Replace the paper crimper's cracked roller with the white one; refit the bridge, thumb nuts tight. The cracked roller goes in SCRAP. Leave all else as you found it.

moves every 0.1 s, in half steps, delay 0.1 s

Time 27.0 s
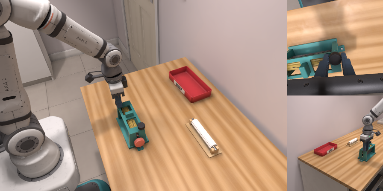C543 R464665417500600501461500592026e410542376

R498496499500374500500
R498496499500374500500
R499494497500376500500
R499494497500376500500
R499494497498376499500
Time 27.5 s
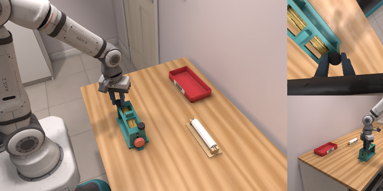C543 R464665417500600501400500510026e410542376

R499494497498374499500
R499494497500374500500
R501494498500376500500
R501494498501376498500
R501494498501384498500
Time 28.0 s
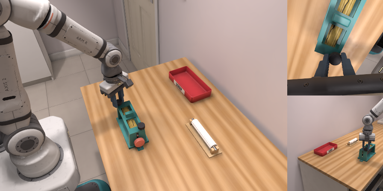C543 R464665417500600501444500417026e410542376

R501494498501422498500
hold
hold
hold
R501494498500500500510
R501494498500500500507
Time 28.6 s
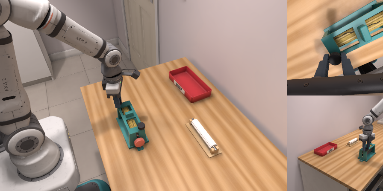C543 R464665417500600501497501400026e410542376

hold
hold
R499498502500526500500
R499500502500572500500
R500500500500610500500
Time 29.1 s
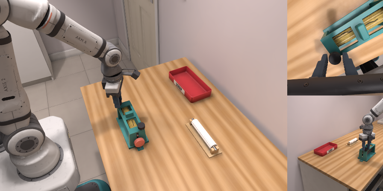C543 R464664417500600501486501401033e409542375

R500500500500622500500
R500500500500624500500
R500500500500624500500
R500500500500626500500
R500500500500624500500
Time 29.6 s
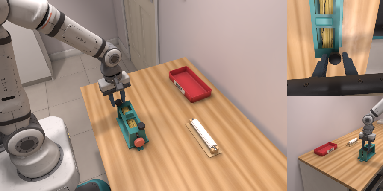C543 R464664417501600501407501463033e409542375

R500500500500624500500
R500500500502624501500
R500500500502624501500
R498500499502624501500
R498502499499624502500
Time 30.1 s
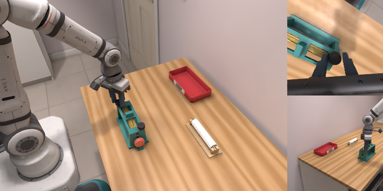C543 R464664417501600501424500564033e409542375

R500502500499626502500
R502500501500626500500
R500500500500624500500
R498500499500624500500
R500500500502624501500
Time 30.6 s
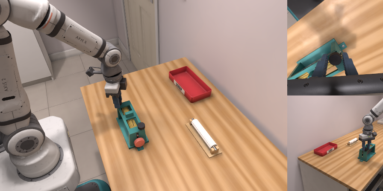C543 R464665417500600500521500598033e410542376

R500500500502624501500
R500500500500624500500
R500500500500624500500
R500500500500624500500
R501500498500626500500
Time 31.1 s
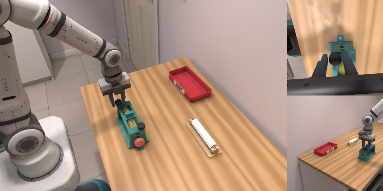C543 R464665417500600501596499528033e410542376

R500500500500626500500
R500500500500598500467
R498500499500552500500
R500500500500516500500
hold
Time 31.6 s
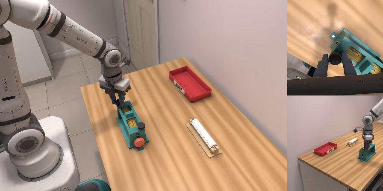C543 R464665417500600500588500453027e410542376

hold
hold
R500500500500474500500
R500500500500428500500
R500500500500392500500
R499498502500378500500
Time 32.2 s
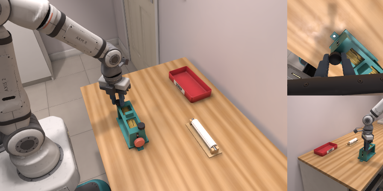C543 R464665417500600500596500472026e410542376

R499498502500376500500
R499498502500376500500
R499498502500376500500
R497498501500374500500
R497498501500374500500
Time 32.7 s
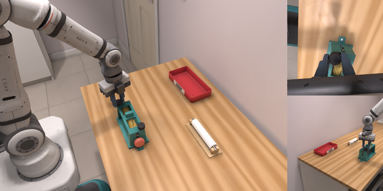C543 R464665417500600500571500570026e410542376

R497498501500376500500
R498498499500376500500
R498496499500376500500
R496496498500376500500
R496496498500374500500
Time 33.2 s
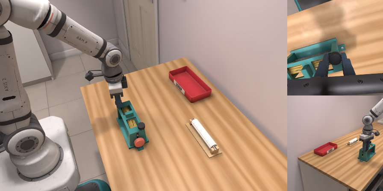C543 R465665417500600500472500596026e410542376

R496496498500374500500
R497496497500376500500
R499496497500376500500
R499496497498376499500
R499496497499374497500
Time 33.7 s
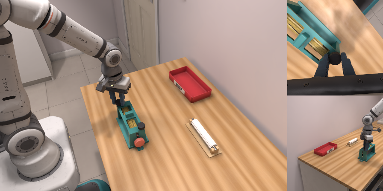C543 R464665417500600501402500520026e410542376

R499494497500374500500
R499494497500376500500
R499494497501376498500
R501494498501376498500
R501494498501376498500
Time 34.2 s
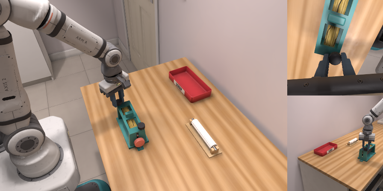C543 R464665417500600501436500423026e410542376

R501498498498402499500
R500500500498446499500
R500500500
hold
hold
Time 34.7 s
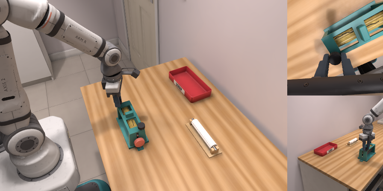C543 R464664417501600500497500400026e409542375

R500482500500518500500
R498468506500538500500
R486464531500568500500
R475478563500594500500
R468498584502608501500
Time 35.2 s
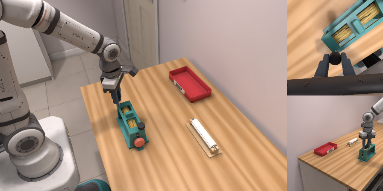C543 R463659419501600500472501404026e406542374

R468518584502612501500
R472540571502612501500
R478558556502612501500
R487580536502612501500
R494592519502610501500
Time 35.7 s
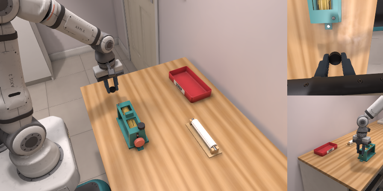C543 R456665437501600500406501466026e411544384

R497592507502598501500
R499578502500578500500
R498556499500546500500
R500536500
R500516500
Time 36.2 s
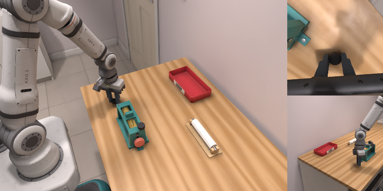C543 R455685440500600500408500539026e421551398

R501506498500500500500
hold
hold
hold
R500498500500500500510
R500498500500500500508
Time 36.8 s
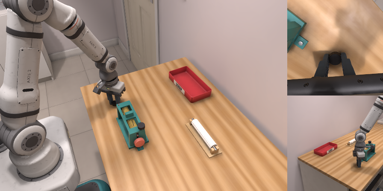C543 R455688440500600500408500540026e423551399

hold
hold
R500492500500508500508
R500476500500520500500
R500448500500544500500
R500416500500570500500
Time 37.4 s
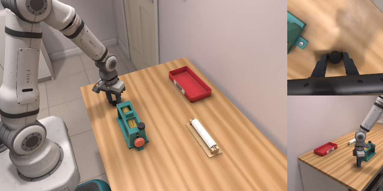C543 R455686440500600500411500545040e422551398

R502396496500592500500
R504390491500602500500
R512402477500606500500
R525422458500606500500
R539450436500606500500
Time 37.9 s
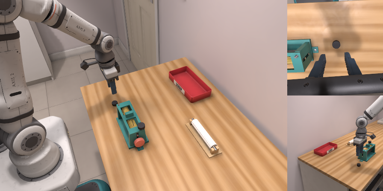C543 R456662438501600500467500594042e410544383

R550474415500606500500
R558492401500608500500
R563498394500608500500
R564500393500608500500
R565502391500606500500
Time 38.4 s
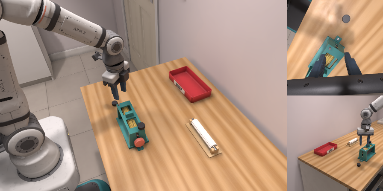C543 R469655417500600501556499583042e407542373

R565502391500606500500
R564502393498606499500
R556506406497604501500
R542516429497600501500
R526530459498600499500
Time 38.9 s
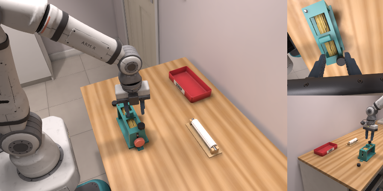C543 R484655391500600501600500506042e411542369

R512542483498604499500
R503544497500598500500
R500538500500584500500
R500526500500558500500
R498512499498530499500
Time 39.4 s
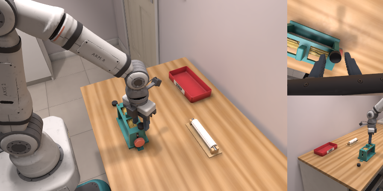C543 R488664385500600501571501430042e419544370

R500504500
hold
hold
R500500500500500500460
R500500500502500501460
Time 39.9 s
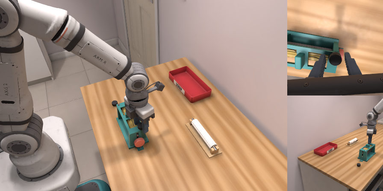C543 R488666385501600500561500421042e420544370

R500500500502500501460
R500500500500500500466
hold
hold
R500498500500474500500
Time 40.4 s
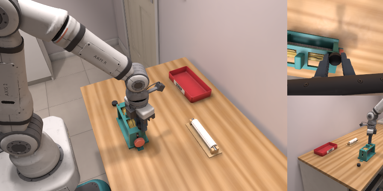C543 R488666385500600501561500421026e421544370

R500498500500428500500
R500498500501390498500
R500498500501378498500
R500498500501376498500
R500498500501376498500
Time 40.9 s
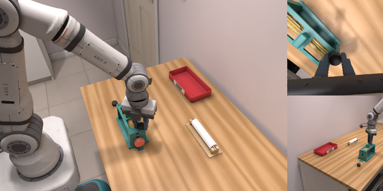C543 R488666385500600501598500482026e421544370

R500498500501374498500
R500498500501376498500
R500498500501376498500
R500498500501376498500
R500498500501374498500
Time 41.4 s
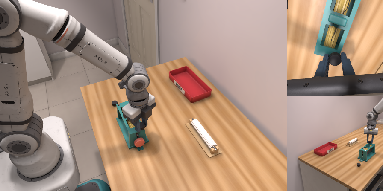C543 R488666385500600500562500578026e421544370

R500498500501376498500
R500498500501376498500
R500498500501376498500
R500498500501374498500
R500498500501374498500
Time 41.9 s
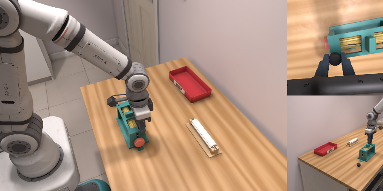C543 R488666385500600500461500592026e421544370

R499498502501376498500
R499498502500376500500
R499498502500376500500
R499498502500376500500
R499498502500376500500
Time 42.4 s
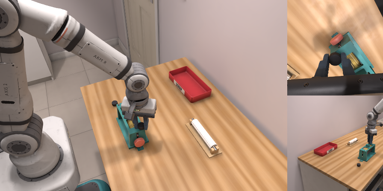C543 R488666385500600500400500509026e420544370

R499498502500374500500
R499498502501374498500
R499498502501376498500
R499498502500402500500
R499498502500446500500
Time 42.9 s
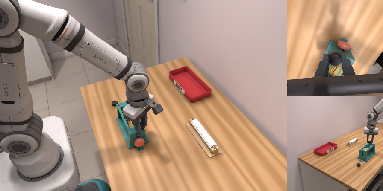C543 R488666385500600500444500417026e420544370

hold
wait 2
R499498502500502500510
R499498502500502500508
hold
hold
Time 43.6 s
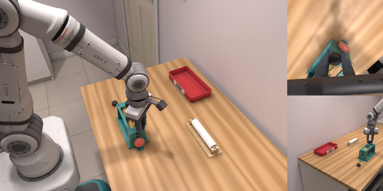C543 R488666385500600500456500410027e420544370

hold
hold
R501500498500526500500
R501500498500572500500
R501500498500608500500
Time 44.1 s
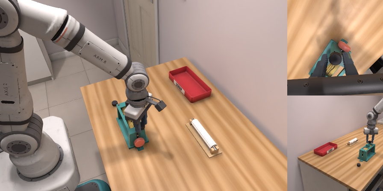C543 R488665385500600500446500416034e420544370

R500500500500622500500
R500500500500624500500
R500500500502624501500
R498500499502624501500
R498500499500624500500
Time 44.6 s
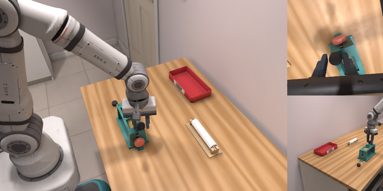C543 R488665385500600501400500505034e420544370

R500500500500624500500
R500500500500624500500
R500500500501626503500
R500498500501626503500
R500498500500624500500
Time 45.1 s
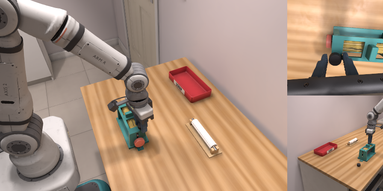C543 R488666385500600501457499590034e420544370

R500500500500624500500
R500500500500624500500
R500500500502624501500
R500500500500624500500
R498500499500624500500
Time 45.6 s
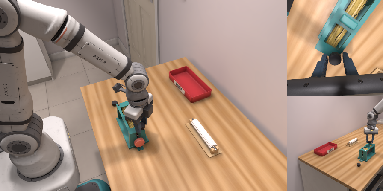C543 R488665385501600501559499581034e420544370

R500500500499624502500
R500500500502624501500
R500498500502626501500
R500498500500626500500
R500498500500624500500
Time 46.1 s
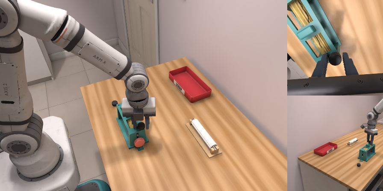C543 R488665385500600501599500486034e420544370

R500500500500624500500
R500500500500598500467
R500500500500552500500
R500500500500516500500
R500500500
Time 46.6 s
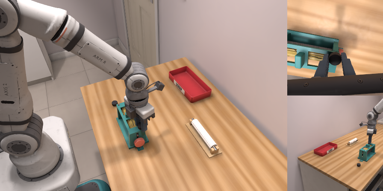C543 R488665385501600500562500421026e420544370

R500500500500474500500
R500500500500428500500
R500500500500392500500
R500500500500378500500
R500500500500376500500
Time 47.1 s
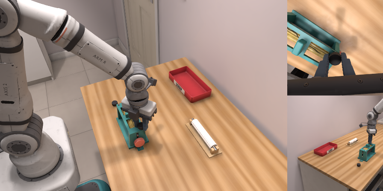C543 R488665385500600501592500462026e420544370

R500500500500374500500
R500500500500374500500
R500500500501376498500
R500500500501376498500
R500500500501376498500
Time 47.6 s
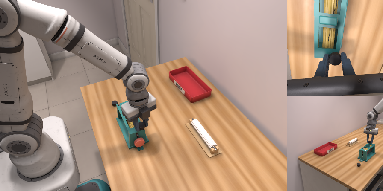C543 R488665385500600501578499563026e420544370

R500500500501376498500
R500500500501376498500
R500500500501374498500
R500500500500374500500
R500500500500376500500
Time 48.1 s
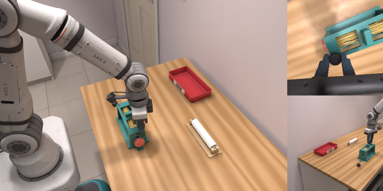C543 R488665385501600501481499598026e420544370

R500500500500376500500
R500500500501376498500
R500500500501376498500
R500500500499376497500
R500500500499374497500
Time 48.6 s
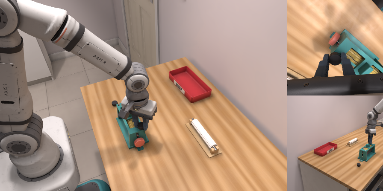C543 R488665385500600501405500530026e420544370

R500500500499374497500
R500500500501376498500
R500500500501376498500
R500500500501376498500
R500500500501400498500
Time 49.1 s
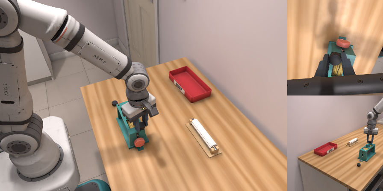C543 R488665385500600501428500430026e420544370

R500500500501446498500
hold
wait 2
R500500500500500500510
R500500500500500500507
hold
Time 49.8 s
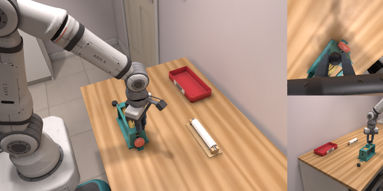C543 R488665385500600500456501410026e420544370

hold
R500500500500526500500
R500500500500572500500
R500500500500608500500
R498500499500622500500
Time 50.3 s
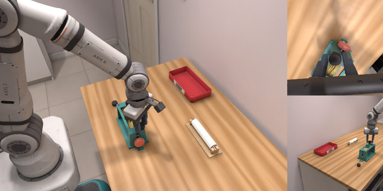C543 R488665385500600501439501421033e420544370

R498498499500624500500
R500498500500626500500
R500500500502626501500
R500500500502624501500
R500500500502624501500
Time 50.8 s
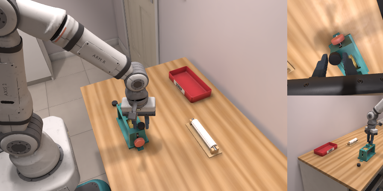C543 R488665385501600501401501516033e420544370

R500500500499624502500
R500500500499624502500
R500500500499624502500
R500498500500624500500
R500500500500624500500
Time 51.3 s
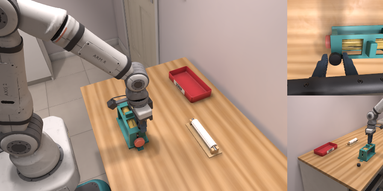C543 R488665385500600500467500594033e420544370

R500500500500624500500
R500500500502624501500
R500500500502624501500
R500500500500626500500
R500500500500626500500
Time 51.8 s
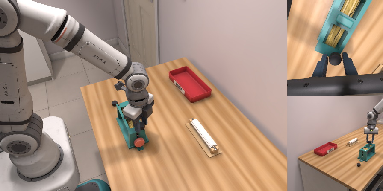C543 R488665385500600501567499574033e420544370

R500498500500624500500
R500498500500624500500
R500500500500624500500
R500500500500624500500
R498500499502624501500
